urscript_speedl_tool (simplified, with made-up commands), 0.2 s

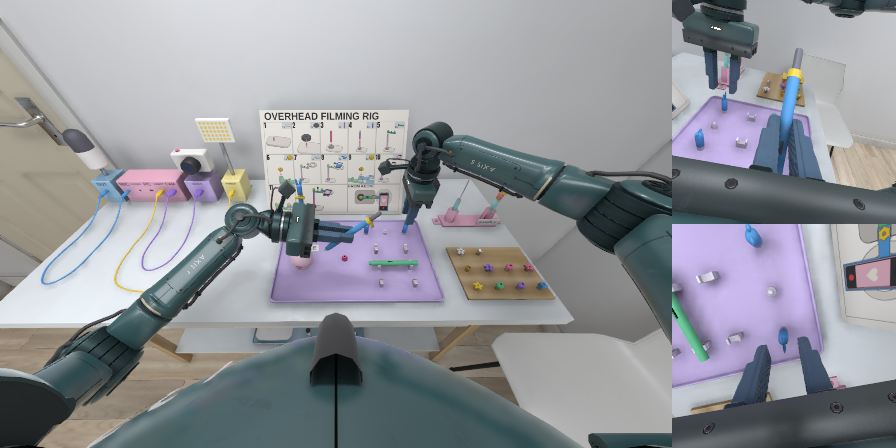R 195 416 438, 0 100 0, 3 0 100, 30. L 24 354 314, 98 19 1, 1 0 -100, 11. Base. Head 0 46. Camera 492, 0 72 70, 100 0 0

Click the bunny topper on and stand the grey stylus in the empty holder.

right: speedl(in_tool([-0.005, -0.005, 0.036, 0.00, 0.00, -0.05]), a=5)
right: rq_move(186)
left: speedl(in_tool([0.000, 0.000, 0.000, 0.00, 0.00, 0.00]), a=5)
left: rq_move(243)
set_base([0.000, 0.000, 0.00])
set_head([0.00, 0.00])
